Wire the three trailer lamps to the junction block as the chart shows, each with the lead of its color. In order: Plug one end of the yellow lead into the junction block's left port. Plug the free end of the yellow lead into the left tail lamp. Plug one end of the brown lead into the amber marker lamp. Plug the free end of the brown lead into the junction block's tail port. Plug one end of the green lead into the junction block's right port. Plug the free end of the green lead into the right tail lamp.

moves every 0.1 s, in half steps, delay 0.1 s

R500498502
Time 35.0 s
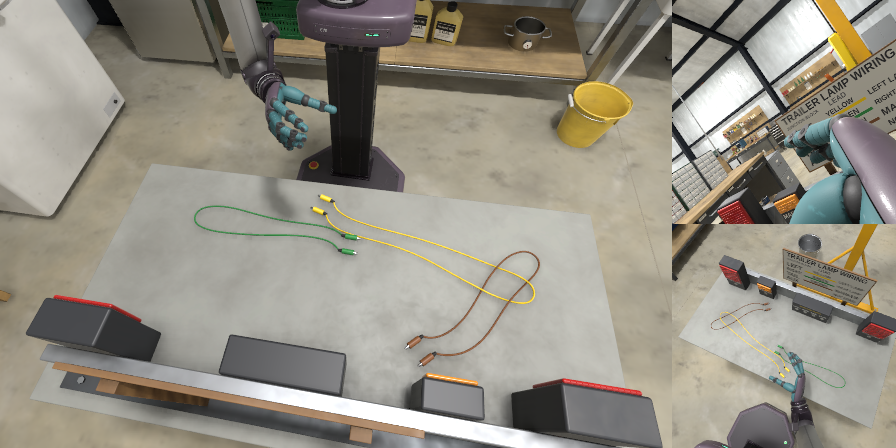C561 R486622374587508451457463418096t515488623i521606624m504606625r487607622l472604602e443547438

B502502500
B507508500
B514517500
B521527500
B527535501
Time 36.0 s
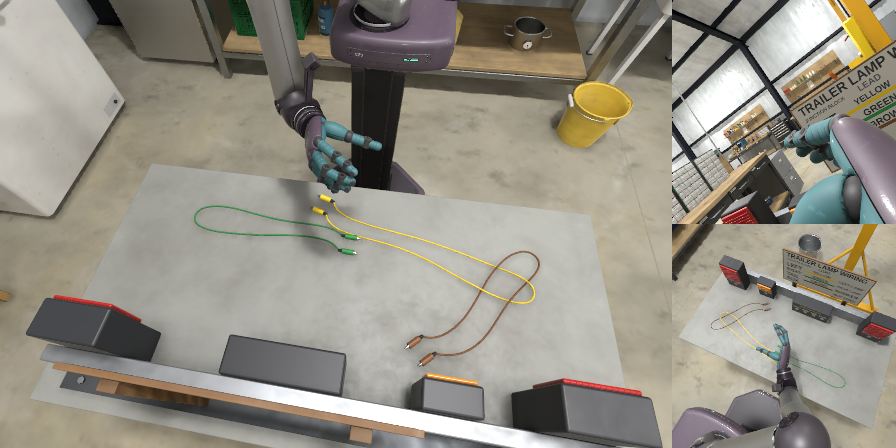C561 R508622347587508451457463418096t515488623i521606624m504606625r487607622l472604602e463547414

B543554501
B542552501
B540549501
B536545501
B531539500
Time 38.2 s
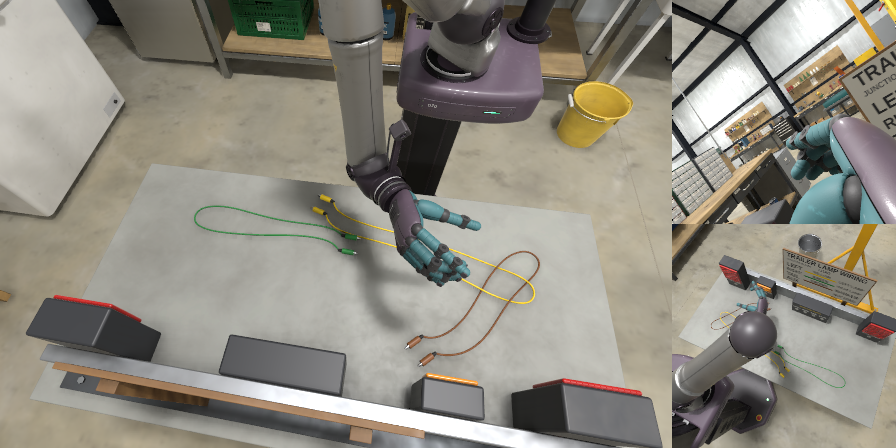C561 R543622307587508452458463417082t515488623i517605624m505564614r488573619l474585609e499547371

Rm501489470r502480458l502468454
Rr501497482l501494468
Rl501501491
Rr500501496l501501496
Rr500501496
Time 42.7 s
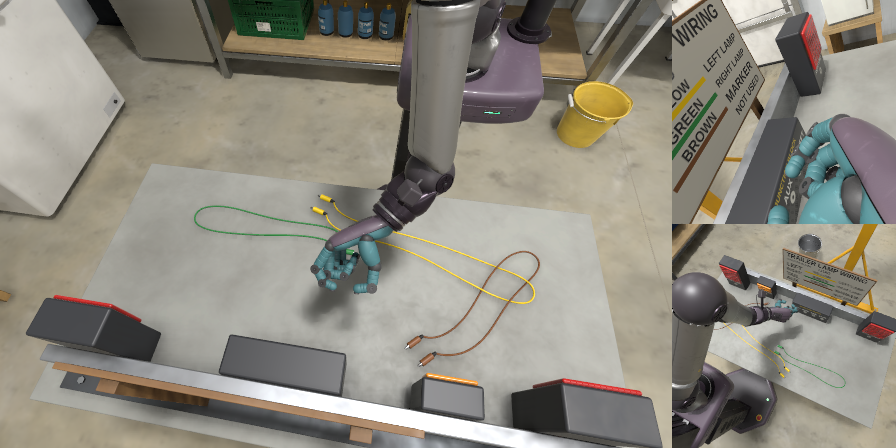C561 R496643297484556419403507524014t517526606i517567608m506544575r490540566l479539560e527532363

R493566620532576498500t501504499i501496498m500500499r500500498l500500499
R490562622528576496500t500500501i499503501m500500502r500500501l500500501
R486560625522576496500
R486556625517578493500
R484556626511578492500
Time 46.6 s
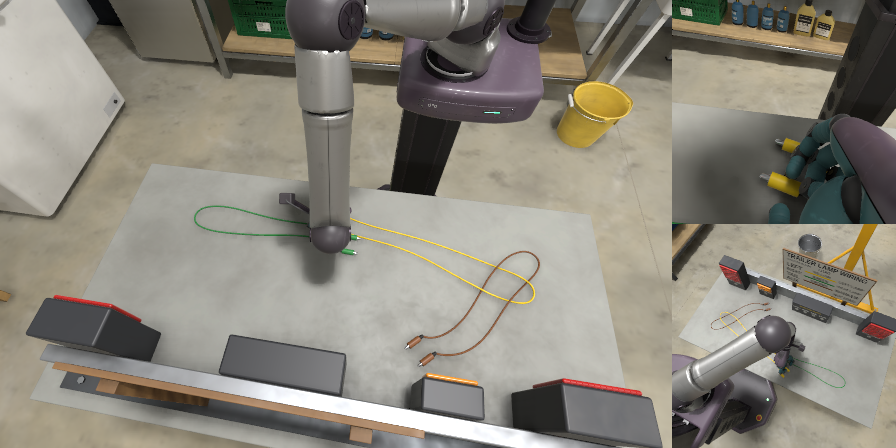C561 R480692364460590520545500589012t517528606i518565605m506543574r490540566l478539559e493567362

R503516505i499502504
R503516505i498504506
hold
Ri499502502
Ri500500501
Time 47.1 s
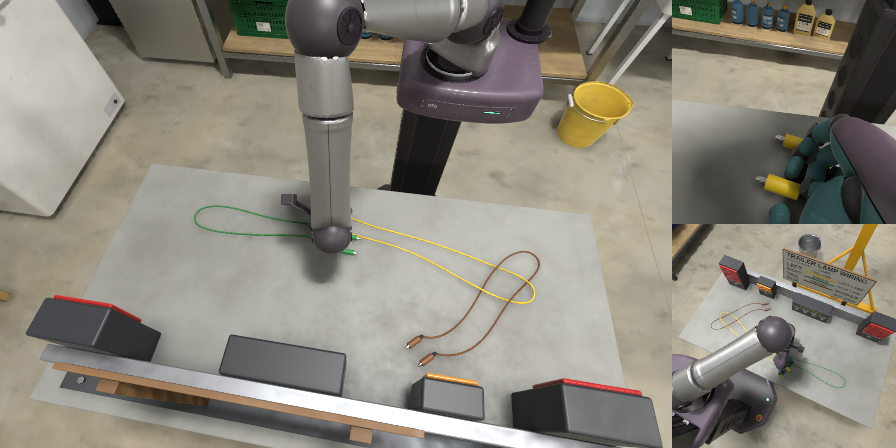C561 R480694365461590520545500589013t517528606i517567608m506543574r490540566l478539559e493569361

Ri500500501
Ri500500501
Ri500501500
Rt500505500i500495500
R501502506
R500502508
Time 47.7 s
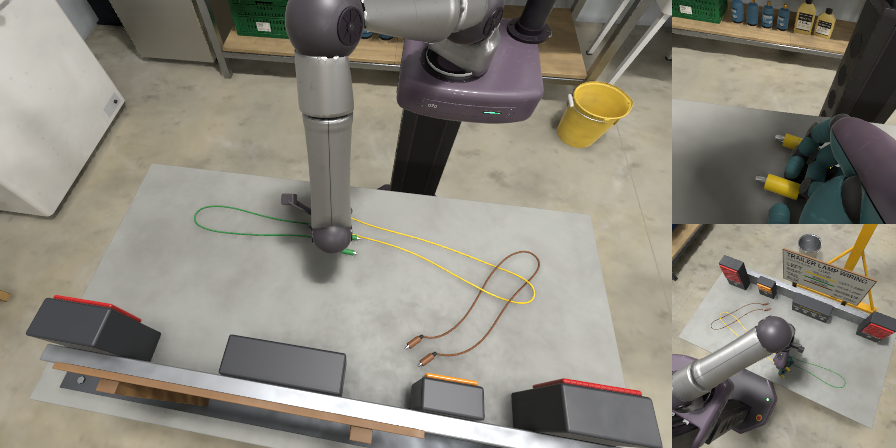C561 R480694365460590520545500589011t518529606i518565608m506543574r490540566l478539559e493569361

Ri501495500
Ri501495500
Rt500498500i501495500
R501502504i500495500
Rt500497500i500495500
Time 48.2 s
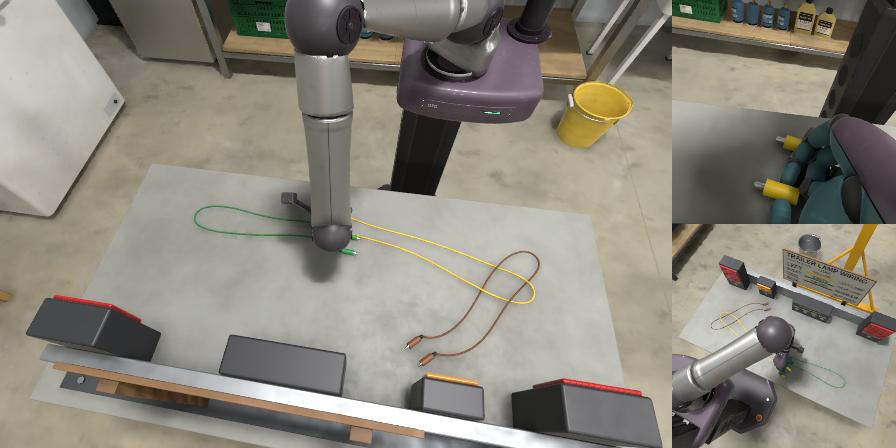C561 R480694365460590519545500589005t518531606i519558608m506543574r490540566l478539559e492568362

Ri500495500
Ri501495500
Rt500503500i500498499
Rt500508498i501494496m500500497r500500498l500500498
Rt501513496i502491494r500500497l501500497
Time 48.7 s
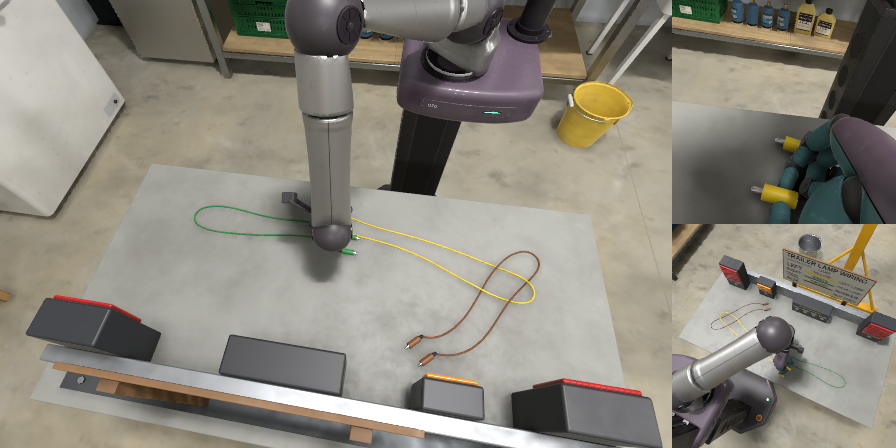C561 R480694366460590520545500589004t518530606i519554608m506543574r490540566l478539559e492568362

Rt501512495i502489494m500500497
Rt501512495m500500497r500500497l501501497
Ri502488493m500500497r500500497
Rt500512494m500500497l500500498
Ri501487492m500500497r500500497l500500498
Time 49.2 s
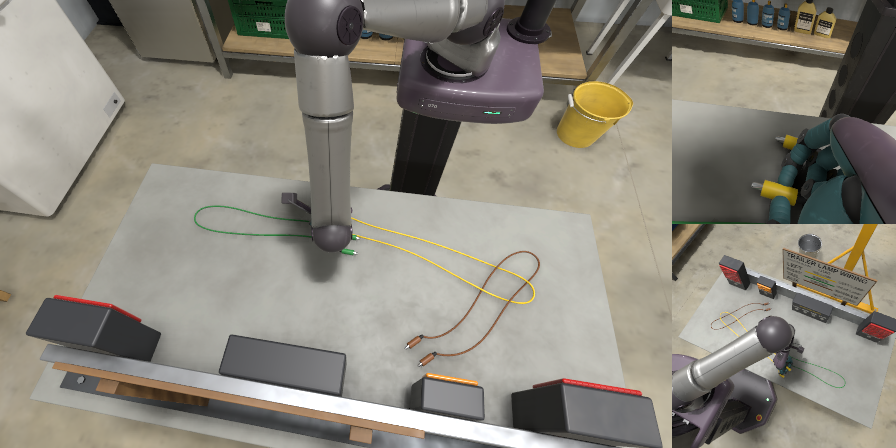C561 R480694365460590519545500589001t519533607i520555608m506543569r490540561l479540555e493568362

hold
R501498504m500500497r500501497l500501498
R501488504t501511494i502488493m500500497l500501498
R500474502500498500500t501510495i502488494
R496454493498490500500t500508496i502490495m500501498r500501499l500501498
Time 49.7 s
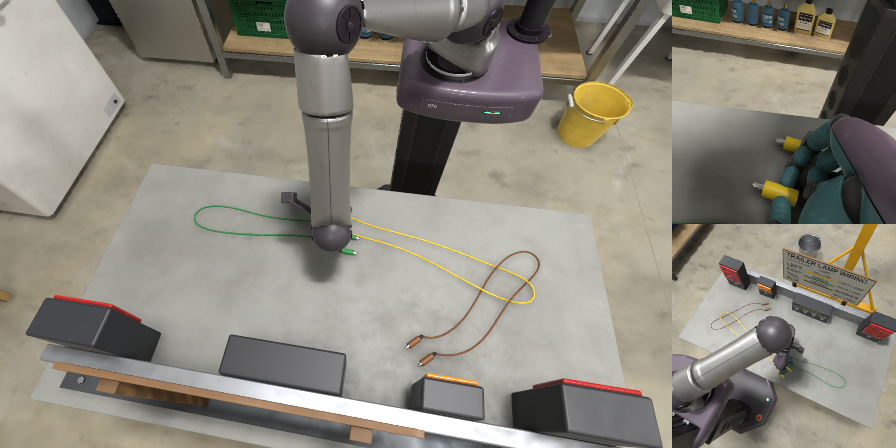C561 R480694366460590520545500589001t518533607i519555608m506544565r490541558l478541552e493568362

R491442477498480502500t500505497i502493496
R482444453499462504500t500504498i501494497r499501499
R472454432500446508500t500504497r499502499
R462468414498430511500l500500501
R456478403498420511500i501493496r500501500
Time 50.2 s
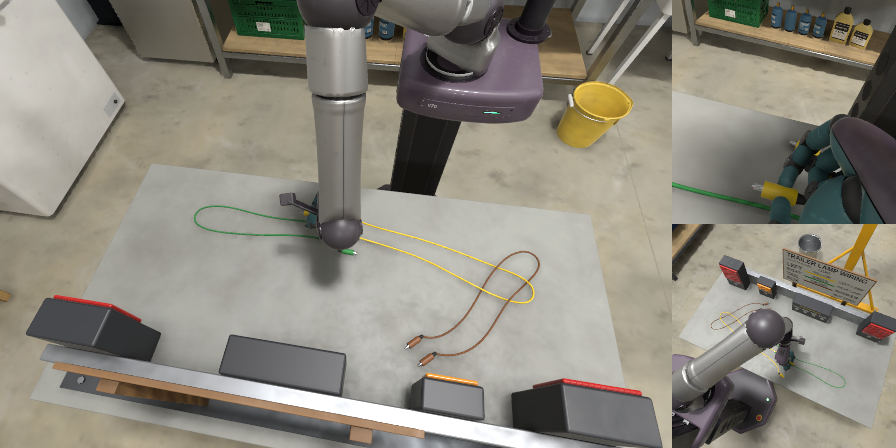C561 R477684357455589509524502597002t518533607i519555609m506545563r490542556l478542551e497560362

R455486397498416513500m500500501
R452490395498414513500t500505497i501492496
R452492395496414511500i501491495m500501500
R450494396498412511500t500507496
R451496398500412508500i502490494r500500499l500500499
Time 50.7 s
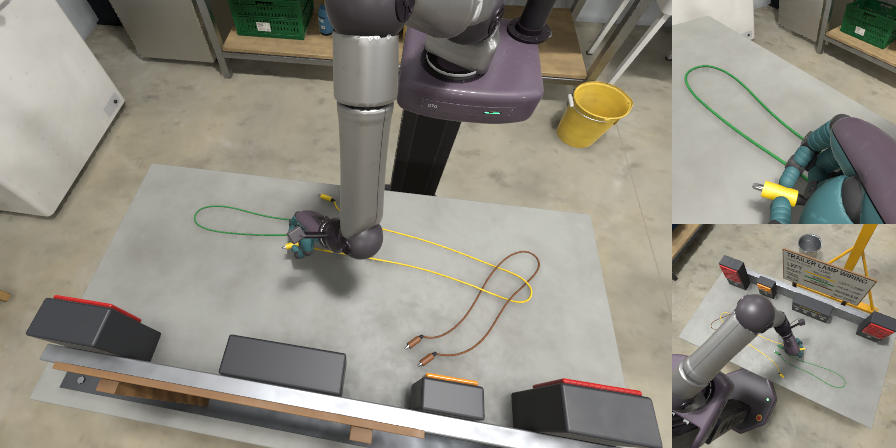C561 R467681335452585480466503594002t518533607i518555609m506545564r490543557l478542551e506558355

R451500398501412506500t500508495i502489493m500500499
R454504401503412504500t500509495
R454508403506414501500
R460512412510418498500t501509495i497490494
R464516422513426495500t503509495
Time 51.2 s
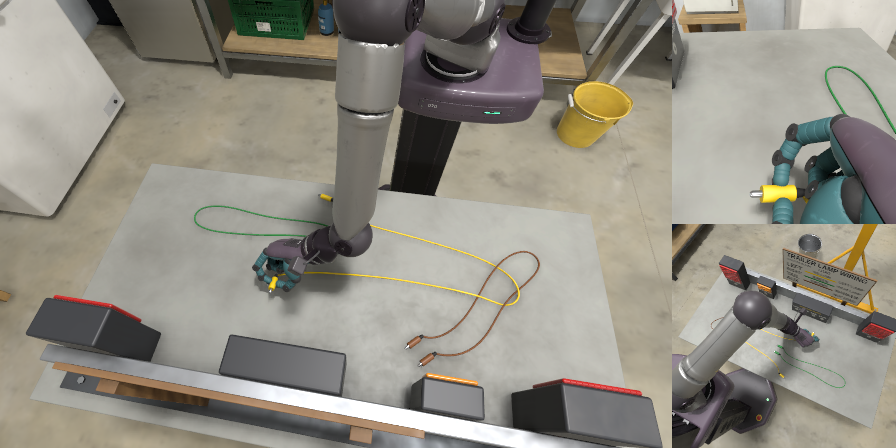C561 R458682313469585457418500558001t515533607i525553608m506545563r490543556l478542551e508558352

R471518436513436493500
R476518450513448493500
R483514465509462496500
R487510478507474496500
R494504489504484497500t504508495i497491495
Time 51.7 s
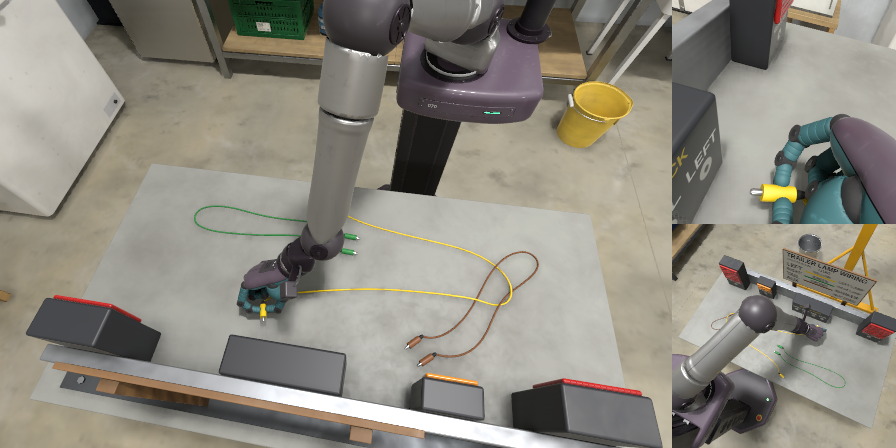C561 R453686301490590457402499522001t516533607i524554608m506545563r490543556l478542551e505561353

Rt504505497i496493497
Rt503504497i497494497m500500501l501500501
Ri500494497r500500501
hold
R502500502
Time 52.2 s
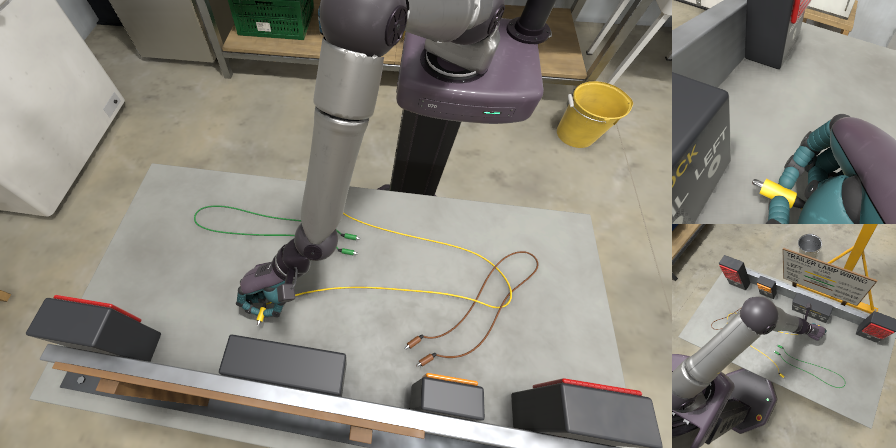C561 R452686300493590457401500517002t519533607i519555610m506545563r490543556l478542551e504562353

R500500492500498500500
R496498480500496500500
R492498469502492502500
R491498463502490502500
R491498465
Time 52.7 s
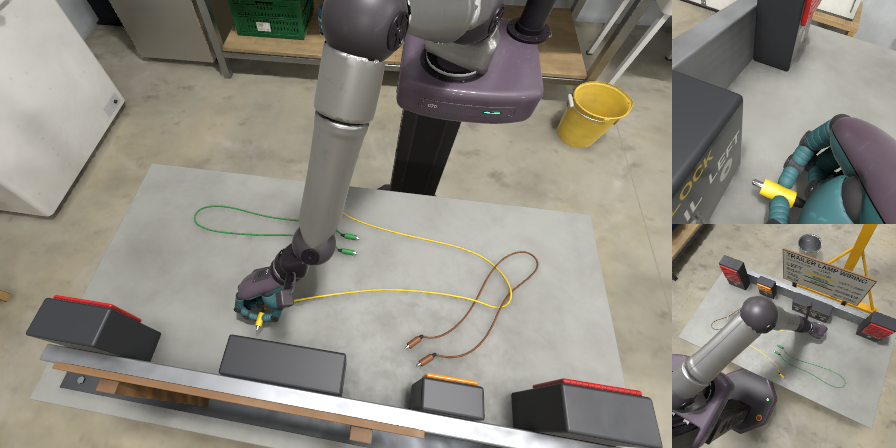C561 R452686297494590458401500515002t519533607i519555610m506545563r490543557l478542551e505563352

R494498473502494500500
R496498482
R499496486
R500496490
R500498490
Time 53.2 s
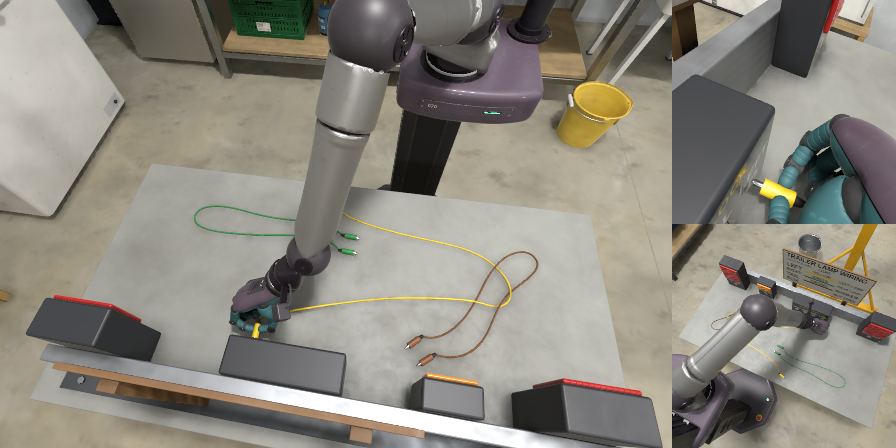C561 R451686292495591459401500511002t519533607i519555610m506545563r490543557l478542551e506565350

R498498492
R498498492t499504497i501492495
Rt499505497i501491495
Rt500506497i502491494r500500499
Rt501507497i502490494
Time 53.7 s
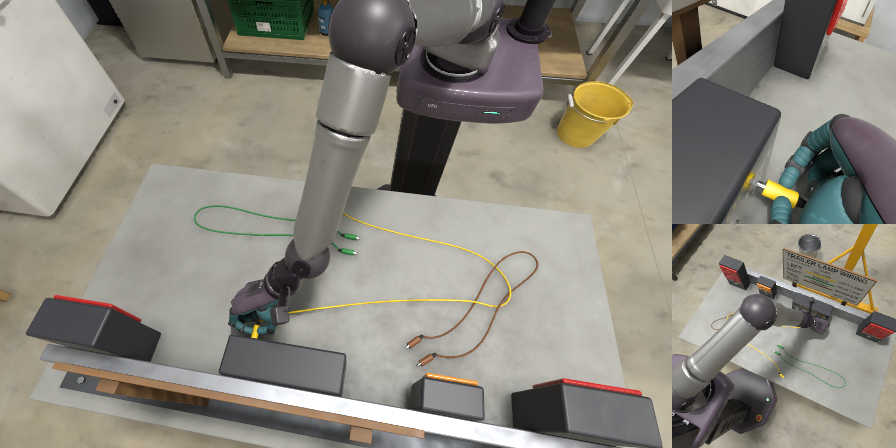C561 R450686291495591459401500511002t517534607i518555609m506545563r490543557l478542551e507565350

Rt501508496i502489493m500500499
hold
Rl500500499
hold
hold
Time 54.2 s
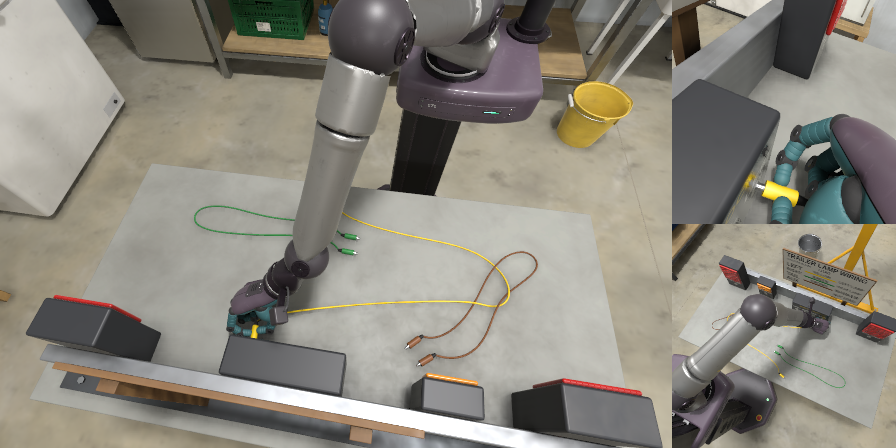C561 R450686291495591459401500512002t517534607i524555610m506545563r490543556l478542551e507565350

R507496494
R509496492t503513493i498484488m500500501l501500501
R508496488t504517490i499481485
R505496487i500480484
R504496487i503480485
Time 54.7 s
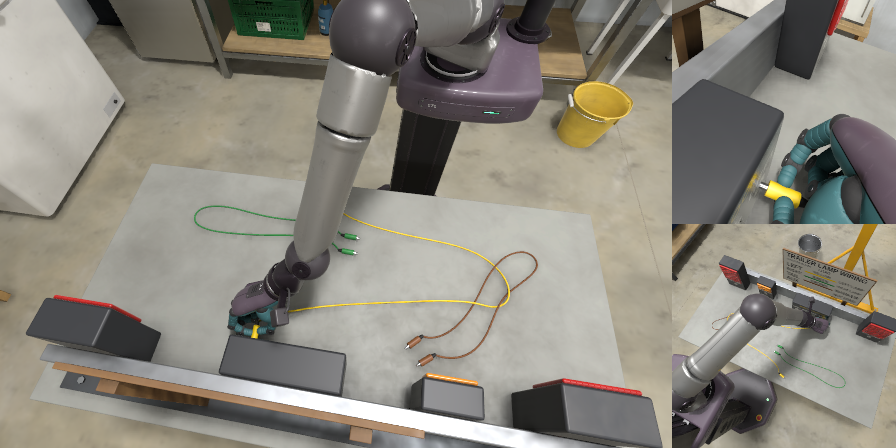C561 R450686290495591459401500512001t516534606i520555609m506545563r490543556l479542551e507565349

R501496485498500500500m500500499
R501496484
R500496482
hold
hold
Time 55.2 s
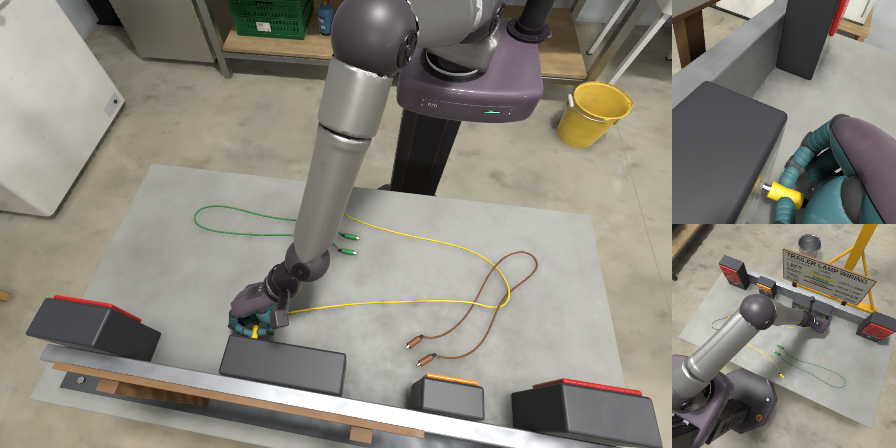C561 R450686289495591459401500512001t514534606i519555609m506545562r490543556l479542551e507566349

R504496489t505517490i504481487
R505498493
R506498499
R506498501
R506500501
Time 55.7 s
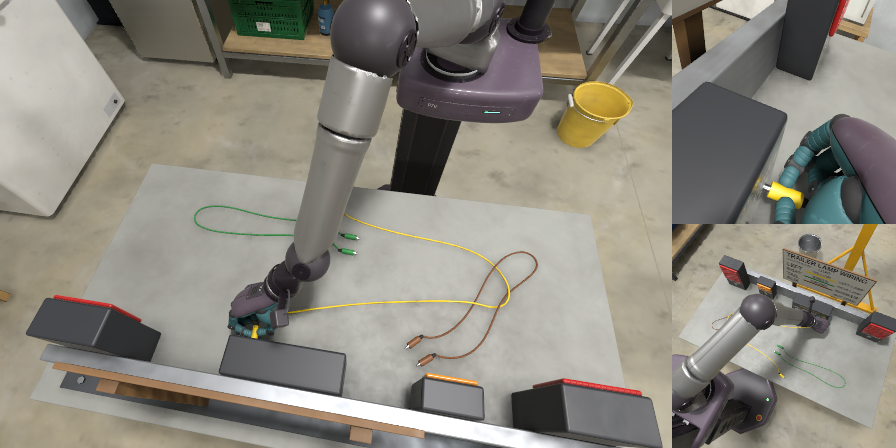C561 R450686290495591458401500512001t515534606i519555609m506545562r490543556l479542551e507566349

hold
hold
hold
R504496499504504499500
R504496497506510499500
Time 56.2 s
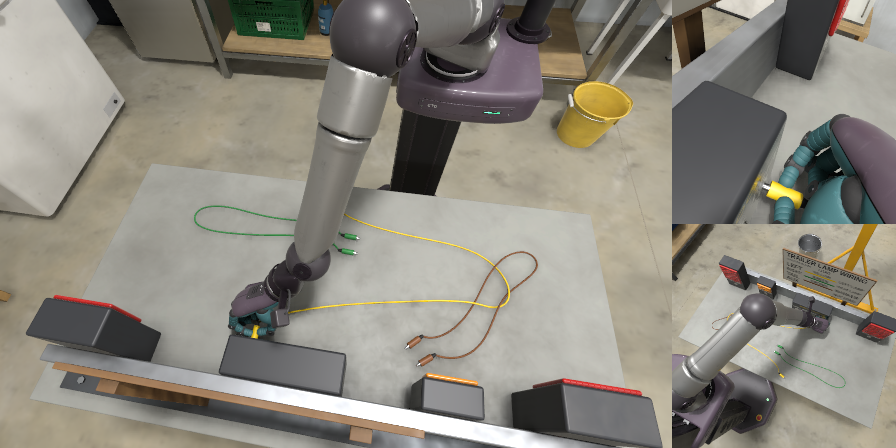C561 R450686290495591458401500512001t515534606i519555609m506545562r490543556l479542551e507566349

hold
R504496497504506499500
hold
hold
hold
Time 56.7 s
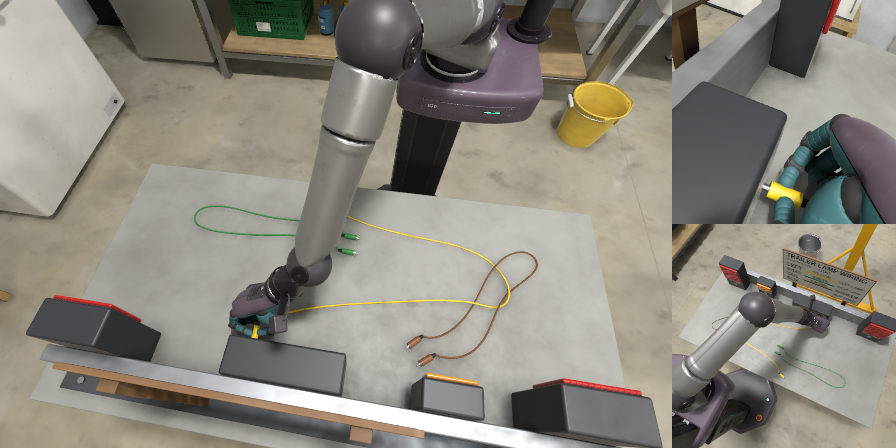C561 R450686290494592462401500517001t515534606i519555609m506545562r490543556l479542551e508566348

hold
R501496496
R501496494
R500496490
R500496488
R499496486
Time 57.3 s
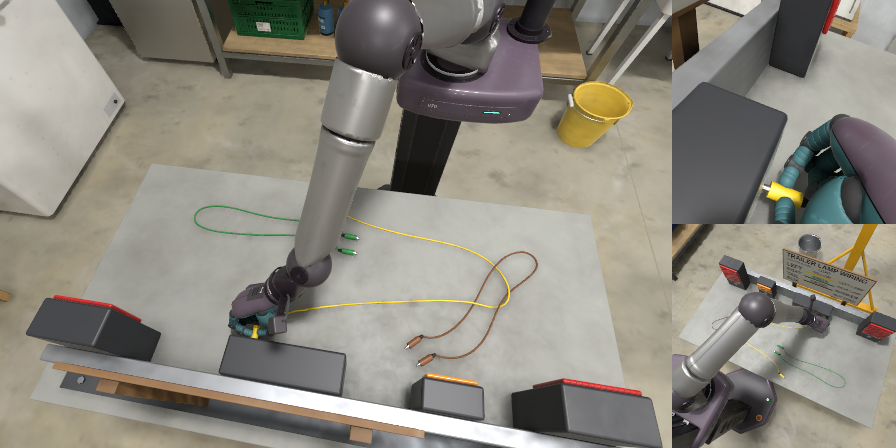C561 R450686290494592462401500517001t514534606i519555609m506545562r490543556l479542551e508566348

R499496486
R499496486
hold
hold
hold
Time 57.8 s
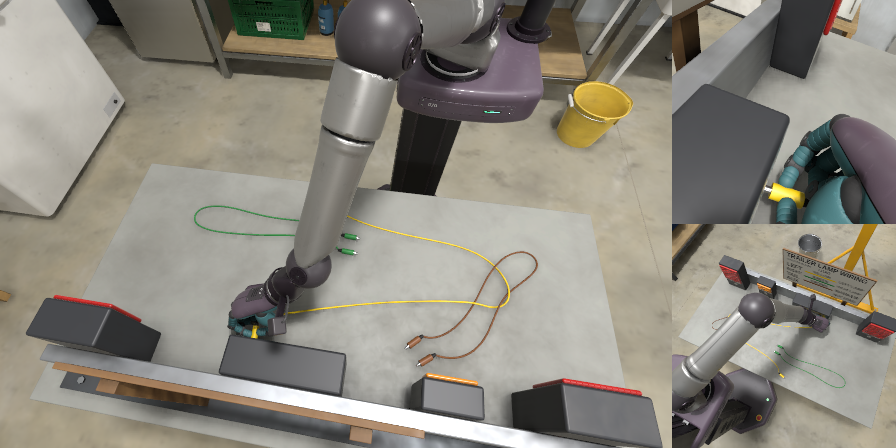C561 R450686289494592462401500517001t513535606i519555609m506545562r490543556l479542551e508566348

R502496487502506500500
R504496489506510499500
R504494487508514498500
R504494487508514498500
R504496487506510499500
hold
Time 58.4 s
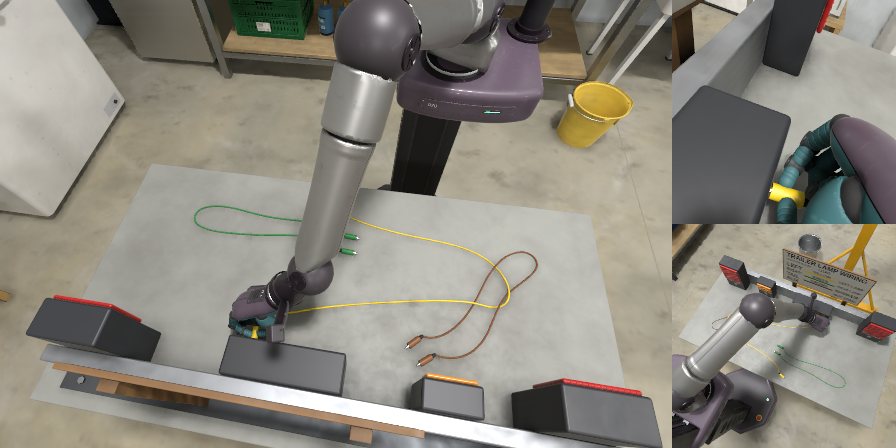C561 R450686289492594466403500523001t513535606i519555609m506545562r490543556l479542551e508567348

hold
hold
hold
R502496491
R502496489
R501496494
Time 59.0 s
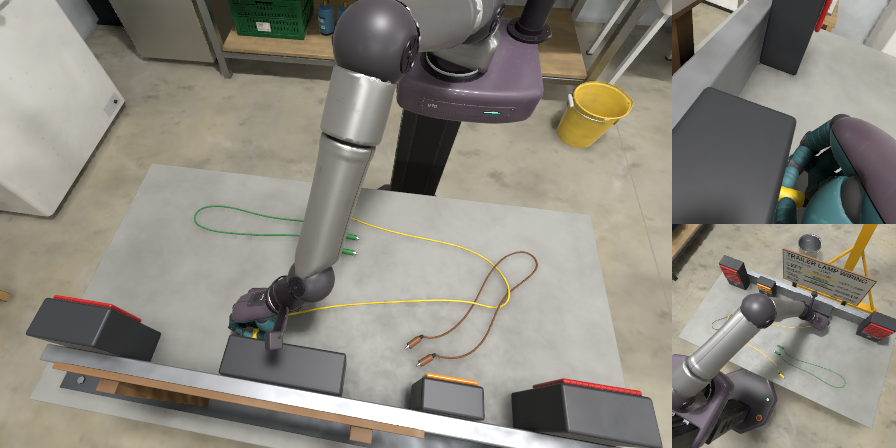C561 R450685288491594467403500526001t513535606i519555609m506545562r490543556l479542551e508568348

R502498498
R503498504
R504498507
R504498507
hold
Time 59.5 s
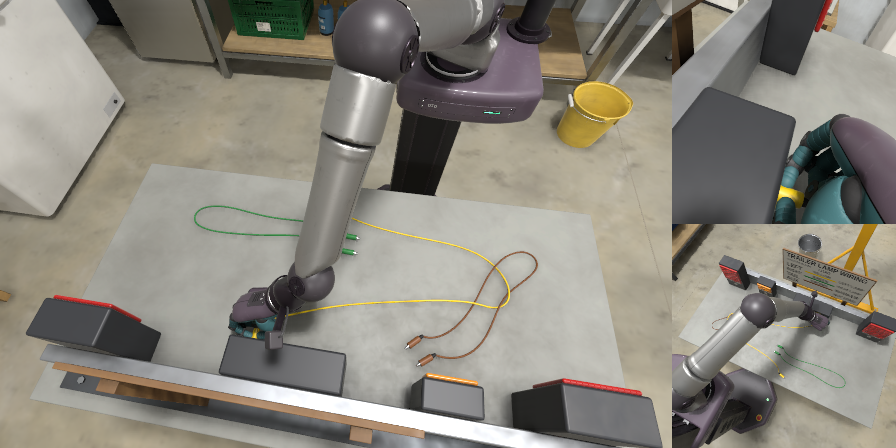C561 R450685288491594467403500525001t514534606i519555609m506545562r490543556l479542551e508567348

Rt505515491i504482487r500501499l500500499
Rt505517490i504481486
hold
hold
Rt502509495i502490494
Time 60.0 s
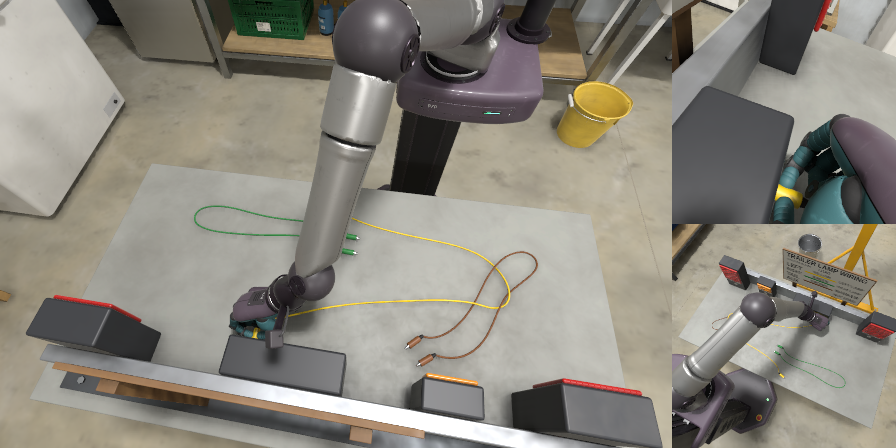C561 R451685289491594467403500525001t515534607i519555609m506545562r490543555l478542550e508567348

Rt499500500i500499500
Rt500498500i500502500
Rt500495500i500504499
Rt500490499i498513498m500499503r500499502l500499501
Rt501490501i498513498m500499506r500499504l500499503
Rt502497500i499508499m500500507r500498507l501498506
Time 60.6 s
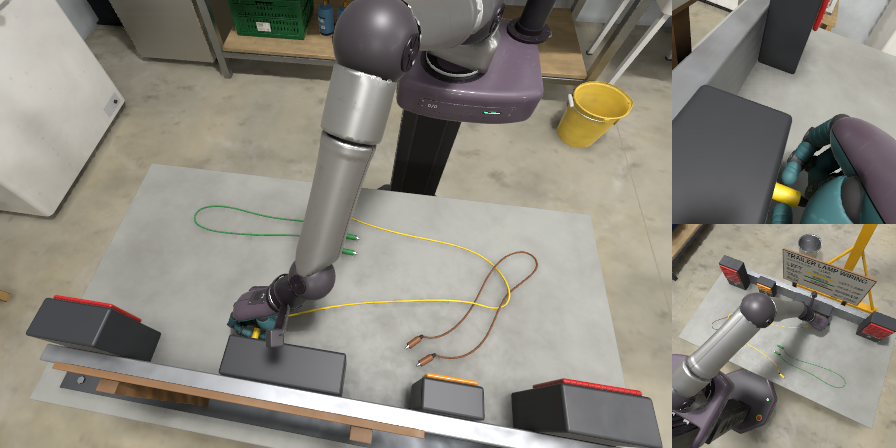C561 R451685289491594467403500525012t515527606i518564608m506545564r490543556l478541551e508567348

Rt502502500i500501500m500500506r500499505l500499504
R502490508i500498500m500500505
R503476516m500499504r500500502l500500502
R509460535498508502500m500499503
R520450557495520505500i500499500r500500502
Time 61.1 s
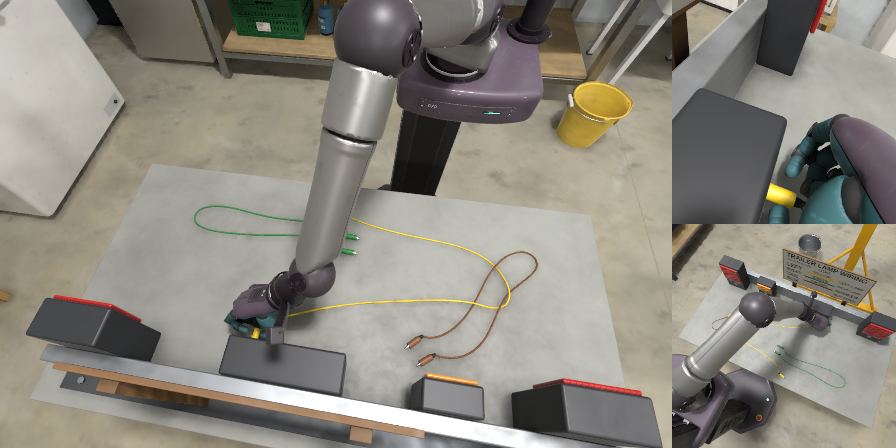C561 R451684290491594467403500526014t517527606i517567608m506544573r490541563l478540556e508566348

R533450581491536508500m500500501r500500502l500500502
R543456602486554511500e553444500
R549468613484566513500
R554478616483574516500r500499501
R556488617483578516500
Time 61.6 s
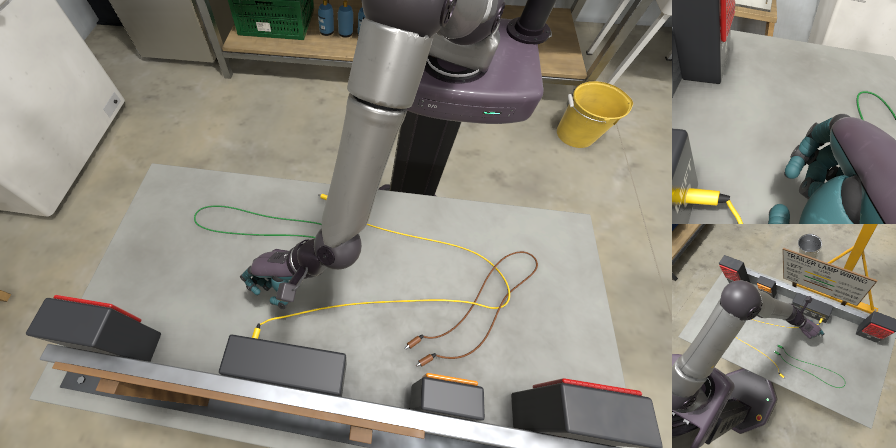C561 R457675307475590465416497554013t517527606i517567608m506543574r490541565l478540559e516554350

R558494617485580515500l501499501
R561502618488582513500
R562508618492582510500
R566514617493580505500
R566518615495580503500
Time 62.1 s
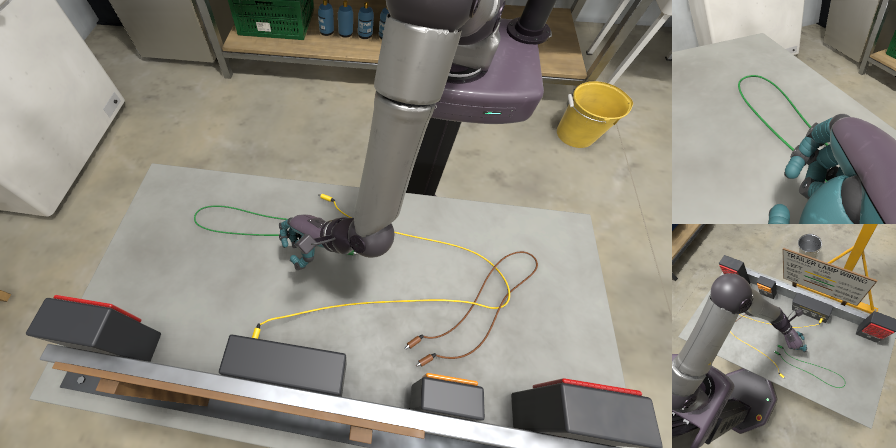C561 R468674331450584478457498590013t517527606i517567608m506543574r490540566l479539560e522552348

R568522615496580501500
R568526613498578498500
R565528609500576498500
R561528602501570496500
R555526591501564496500
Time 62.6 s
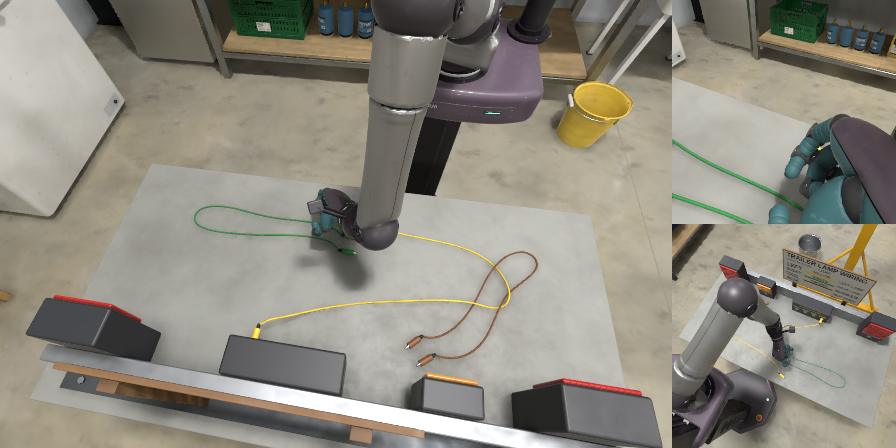C561 R481679355444583504509501600013t517527606i517567608m506543574r490540566l479539560e518554349

R548524578501554496500
R537518562500542498500
R527514545500530498500
R518508529500520498500
hold
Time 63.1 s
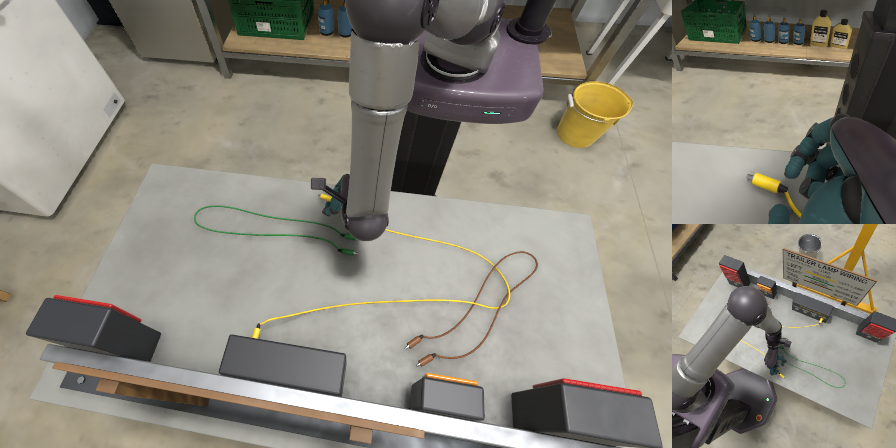C561 R489683369450584522540500592013t517527606i517567608m506543574r490540566l479539560e512556351

hold
hold
hold
R496504509497500496500
R491512516496500493500
R485520527493500487500
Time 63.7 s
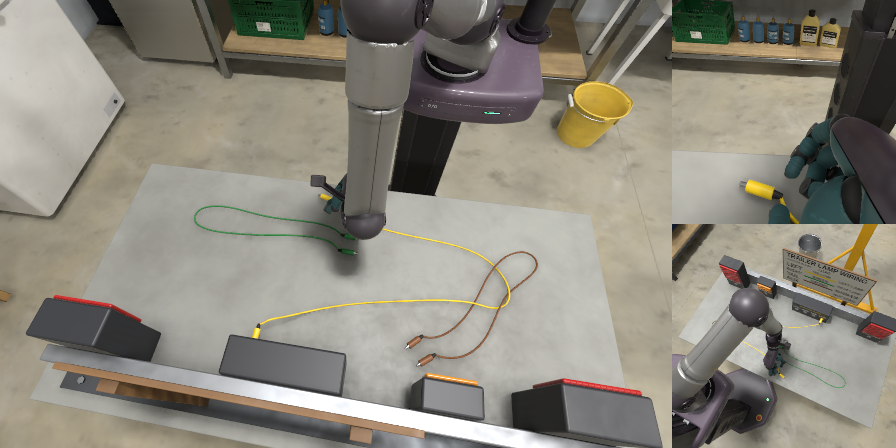C561 R490683370451584523543500590013t517527606i517567608m506543574r490540566l479539560e510557352

R480528533493500483500
R480532531493498485500e465514519
R482532524494498489500e474518511
R489526515e482518504
R494520509497500496500e491516498
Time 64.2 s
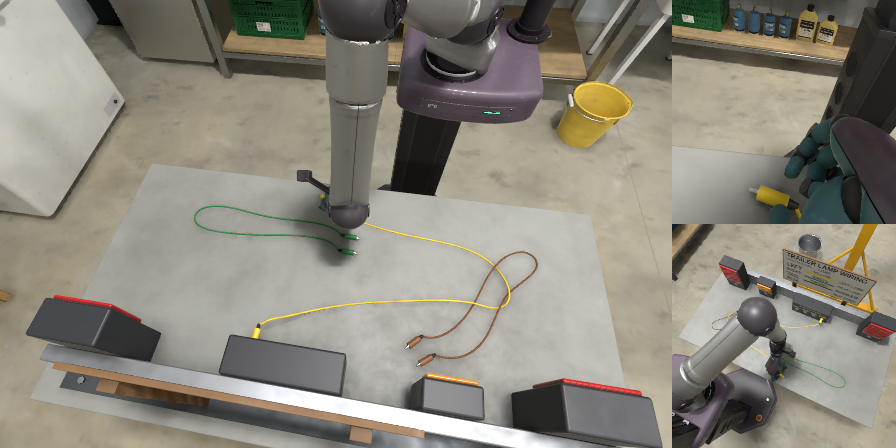C561 R487689375459589520543500590013t517527606i517567608m506543574r490540566l479539560e504559356

R497518505e493516495
R501518504
R500518502
R500514502
R500510502
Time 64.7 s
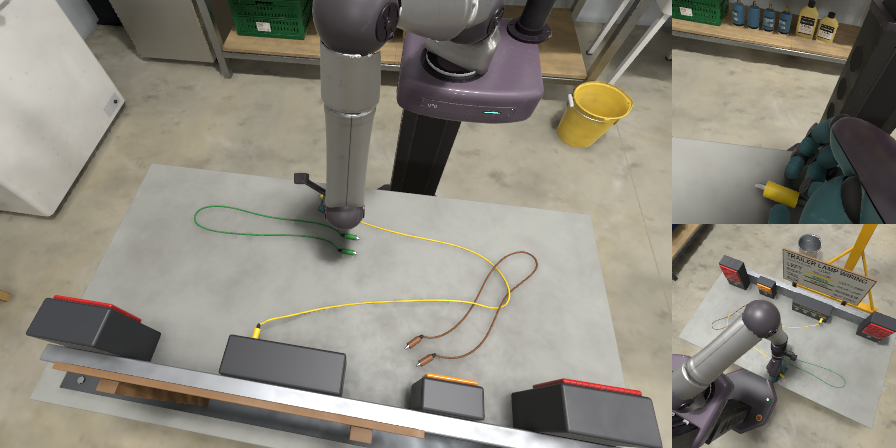C561 R486693376461590519543500590013t517527606i517567608m506543574r490540566l479539560e502562355

hold
hold
hold
Rt500505500i500495500
hold
Ri501495500
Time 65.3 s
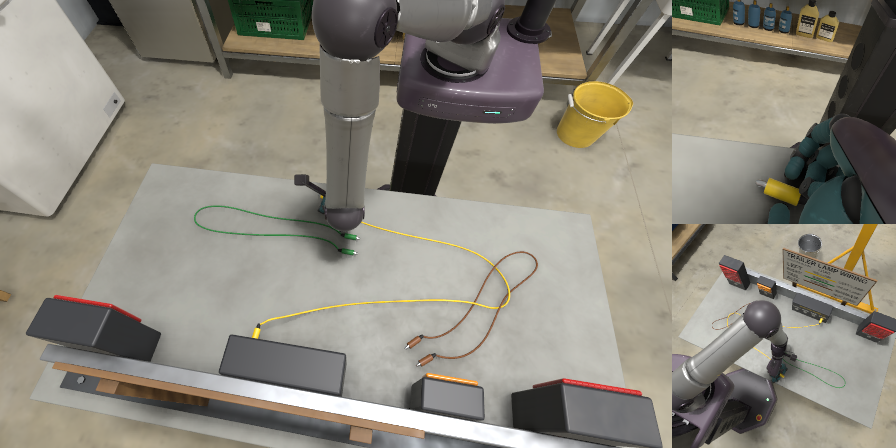C561 R486694376460590519543500590010t518529606i518565608m506543574r490540566l479539560e502563355

Ri501495500
Ri501495500
Rt499498500i500495500
Rt499496500i500495500
Rt500498500i499500500
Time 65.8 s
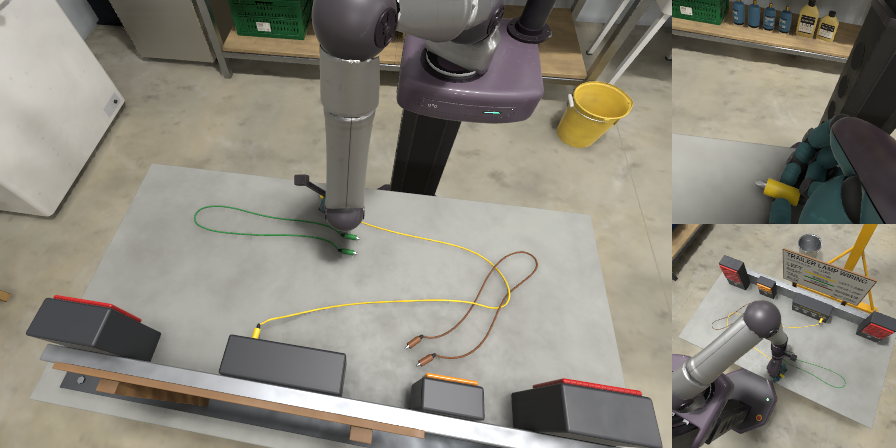C561 R486694376460590519543500590004t518531606i519558608m506543574r490540566l479539560e502563355

Rt500505499i500497498m500500499r500500499l500500499
Rt501510497i501494496m500500497r500500497l500500497
R500498500t501512496i502491495l501500497
R502486502t501509496m500500497r500500497
R502472502t500505498i501494497m500500497r500500497l501501497
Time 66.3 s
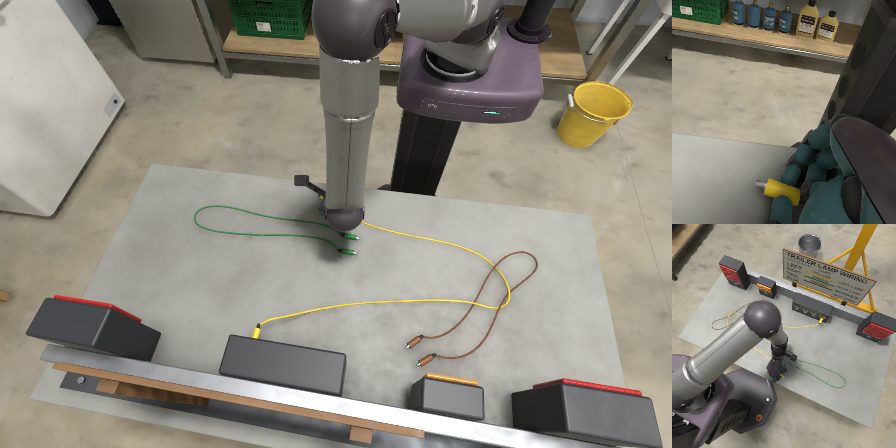C561 R486694376461590519543500590001t518534605i519556607m506543571r490540563l479539557e502563355

R511454494500496500500t500502499i500496499m500500497
R523444483500490502500m500500497r500500497
R546444466500480502500m500500497r499500497l500500498
R569450447499472504500m500500497
R590462431499462506500
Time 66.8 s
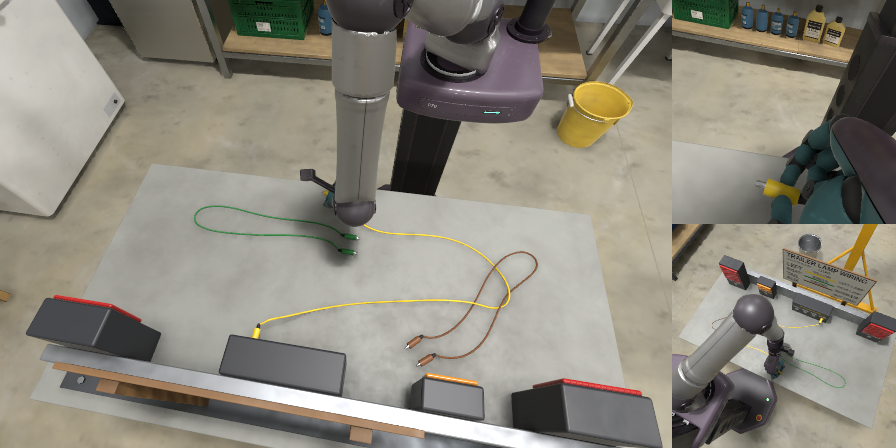C561 R490685373459590516537500593001t518534606i518557608m506544567r490540559l479540554e506556356

R604472420499456506500m500501498r500501499l500501499
R613480414499452506500
R615482412497452507500
R615484414497452507500
R613486414497452507500r500502499
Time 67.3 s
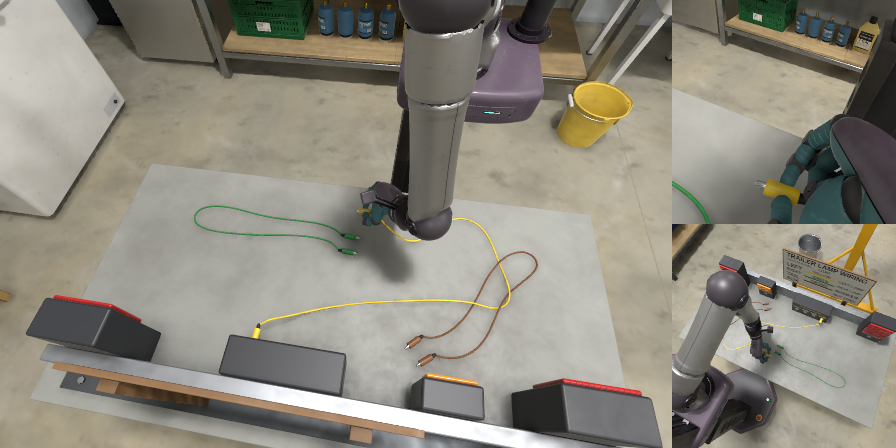C561 R511680355452588501507502600002t518534606i518557608m506545564r490541558l479541552e525551347

R613486412499452506500
R613486412499450506500
R612486410497450507500
R611486412497450507500
R611488410497450507500e597516485
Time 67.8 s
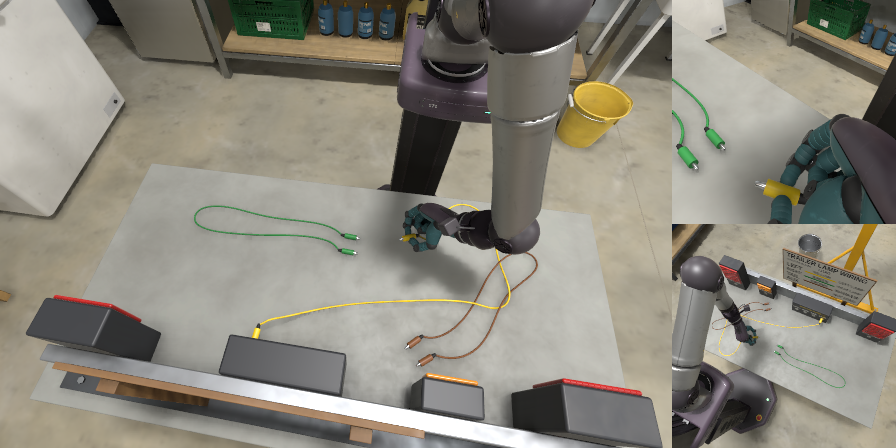C561 R534677336451585483472503596002t518534606i518557608m506545564r490543557l479541552e545552340

R609490411499450506500e593518487
R608492409499450504500
R606494407501450504500
R603498404500448502500
R601500404502448502500
